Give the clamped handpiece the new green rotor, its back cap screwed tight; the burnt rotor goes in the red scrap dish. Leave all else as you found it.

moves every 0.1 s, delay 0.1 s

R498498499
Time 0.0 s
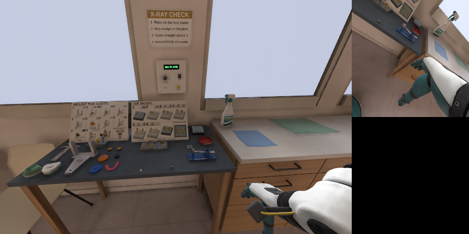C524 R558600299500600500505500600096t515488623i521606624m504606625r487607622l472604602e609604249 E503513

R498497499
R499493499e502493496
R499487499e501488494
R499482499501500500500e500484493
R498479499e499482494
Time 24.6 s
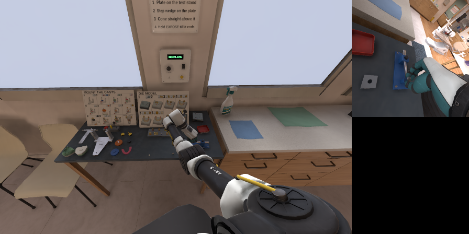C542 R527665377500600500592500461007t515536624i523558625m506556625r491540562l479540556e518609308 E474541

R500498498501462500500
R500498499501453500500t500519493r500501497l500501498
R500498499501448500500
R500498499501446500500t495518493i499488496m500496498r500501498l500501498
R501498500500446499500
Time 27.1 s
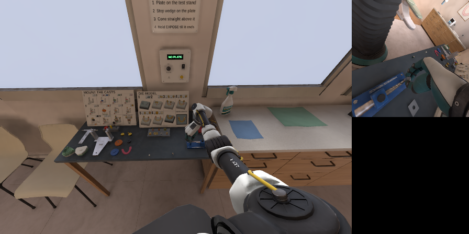C542 R527665378499600501418500443006t515537624i524559625m507557625r490543555l478542550e544603317 E474541

R499498497499500500500t500514496i498490497m499494498
Rt500511497i498491497m499495498
R499498498t500508498i499494498m500497499
Rt500503499i500499500m501499500
R500498499500501500500t500500499i500502500m501502500
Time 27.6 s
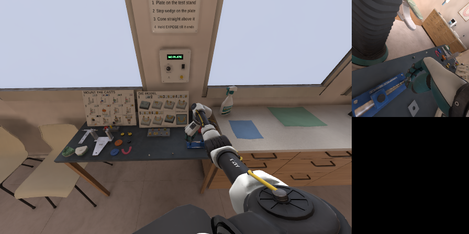C542 R527665377499600500418500443007t515536624i524558625m506556625r490543555l478542550e544602317 E474541

R500498499500503500500t500497500i500504500m500504500
R501498498500505500500t500496500i500505500m500505500
R501498498500508500500t500497500
R500498498500514500500i500501500m500503500r500499501l500499501
R500499498500527500500t500499500m500502500r500499502l501497503
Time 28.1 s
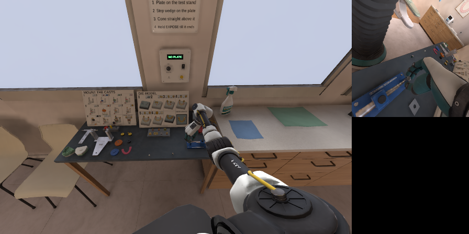C542 R527665377499600500414500449016t515532624i524564625m506562625r490543555l478542550e546604315 E474541

R500499497500538500500t500498500r500499505l500499504
R500498497500545500500m500501500r500499504l500499503
R499497497500548500500r500499507l500500506
R499498497500550501500r500499505l501499504
R498499498501550501500r500499504l501500504
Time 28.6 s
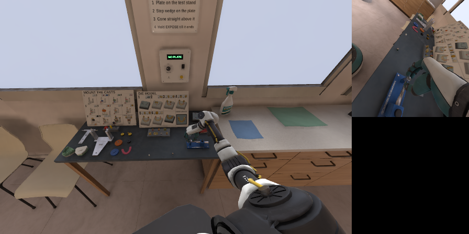C542 R527665377501600500401501515019t515530624i524564625m506564625r490541561l478539556e563617298 E474541

R499499499501550500500
R498498499501551500500r500500501
R498498499500550500500
R498499499500552500500
R499499500500554499500
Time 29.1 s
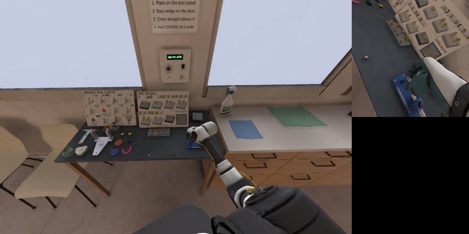C542 R527665377499600499451500587019t515530624i524564625m506564625r490540566l479539560e562627281 E474541

R499499499500555499500
R498499500500556499500
R498499500500557498500
R498499500499557498500
R498499500499557499500
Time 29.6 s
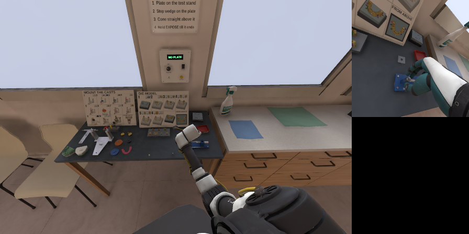C542 R527665377498600500548501588019t515530624i524564625m506564625r490540566l479539560e537632279 E474541

R498498500499557499500
R499498499499557499500
R499498499499556499500
R499497499498553499500
R500496499498549499500
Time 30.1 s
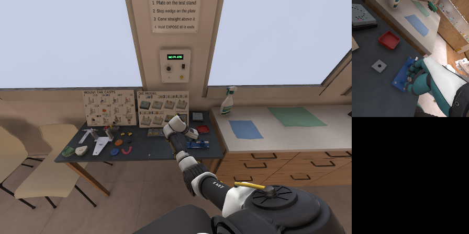C542 R527665377498600501600502503019t515530624i524564625m506564625r490540566l479539560e521619297 E474541

R500496499499541499500
R500497498500523500500i500501500
R500497498500508500500
R500498497
hold
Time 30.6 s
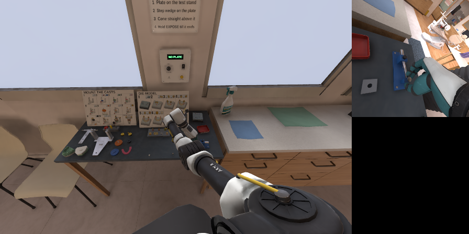C542 R527665377500600500586500448020t515530624i524564625m506564625r490540566l479539560e517604311 E474541

R499498498500499500500t500504500i500495500m500495500
hold
R500498499500499500500i500495500m500495500
R500498499500499500500t500503500i499495500m500495500
R500498498500498500500t500503500i499495500m500499500
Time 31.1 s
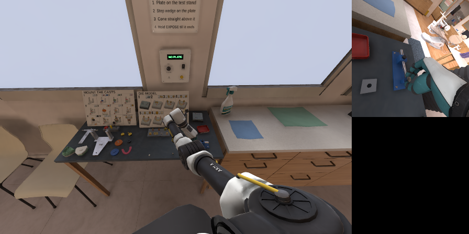C542 R527665377500600500586500449012t515533624i524560625m506560626r490540566l479539560e517604311 E474541

R499498498500497500500t500499500i500498500m500499499
R499499499500495500500t501504499i500498499m500497498l500500499
R499499499500493500500t501506498i499497498m500496498r500500497l500500497
R499498499501486500500t501507498
R499498499501469500500i499496499r500500497l501500497
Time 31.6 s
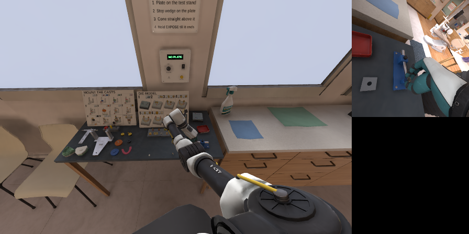C542 R527665377500600500590500456009t515534624i524558626m507558625r490540565l479539558e517607310 E474541

R499498498501453500500m499495499r500500497l501501498
R499498498500446500500t500507498i499495498l500501498
R500498498500444500500t500508498i499494498m500494498r500500497l500500498
R500499499501443500500r500500497l500500498
R500498499501444500500m500496498l500501498
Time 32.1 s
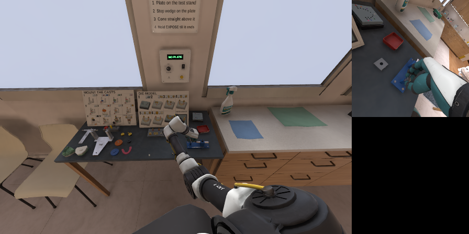C542 R527665377499600499594501534008t515535624i524558625m506557626r491540560l479540555e524624291 E474541

R499498498501443500500r499501498l500501498
R499499498501443500500
R500499499501444500500
R500498499501444500500r500501499l500501499
R500498499500445501500
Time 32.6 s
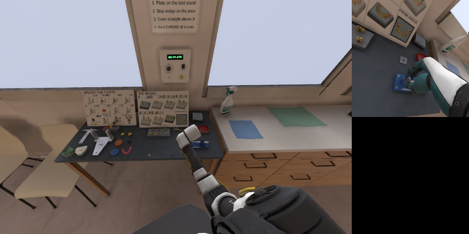C542 R527665377500600500519500598008t515535624i524558626m506557625r490541557l479541552e544632277 E474541

R500499499500448501500
R499499499500449501500r500501499
R499498499499451501500
R500498499499451501500
R500499499499451500500
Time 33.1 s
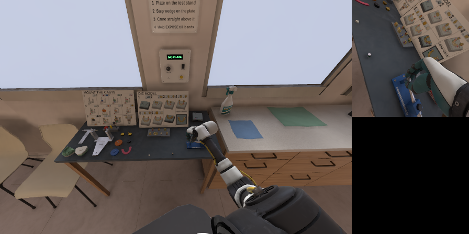C542 R527665377500600500430500571008t515535624i524557625m506558625r490542556l478542551e565624285 E474541

R500498499500450500500
R500498499500449500500
R500498499500450500500
R500498499499455500500
R500498499499459500500
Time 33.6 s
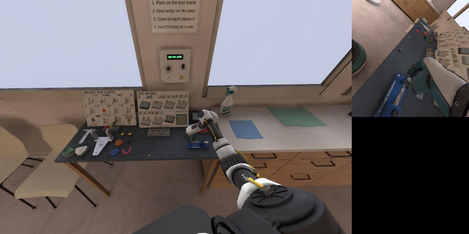C542 R527665377500600501401500488008t515535624i524557625m506557625r490542556l478542551e558614304 E474541

R500498499500465500500t500507498i499496499m500497499r500501500
R499498498500479500500m500496499
Rt500508497i499495498
R500498498
Rt500506498i499497499m500498499
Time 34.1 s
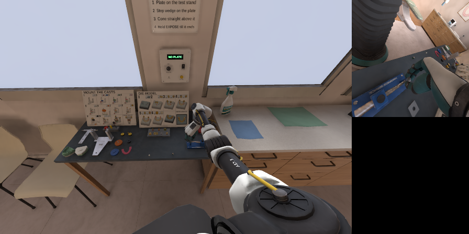C542 R527665377499600499418499443008t515534624i524557626m506557626r490543556l478542551e544602317 E474541

Rr500500501l500499501
Rt501505499
Rt500503499i500498499m500499499
R500498499501501500500t500499500i500500499m500500501r500500499l500501499
R500498499501505500500t500498500i500502500m500502500
R500498498500509500500t500497500i500503500m500503500
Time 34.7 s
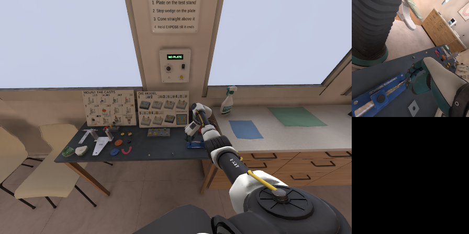C542 R527665377500600500417500444010t514533624i524559625m506558626r490543557l478542551e544603316 E474541

R500498498500519500500
R501498499500533500500t500500499
R501499497500542500500t500501500
R500498497500546500500
R498498497500550501500
